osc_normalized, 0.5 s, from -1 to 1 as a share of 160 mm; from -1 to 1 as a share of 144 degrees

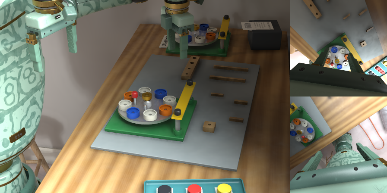R 349 12 295, 0 0 -100, 0 -100 0, 110. L 471 373 195, 1 0 -100, 86 -50 0, 60. Base. Camera 1135 -722 794, -50 70 -51, 82 57 -4

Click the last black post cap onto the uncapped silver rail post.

[0.000, 0.000, 0.000, 0.000, 0.000, 0.000, -1.00, -0.065, -0.024, 0.048, 0.000, 0.000, 0.000, -0.09, 0.000, 0.000, 0.000]
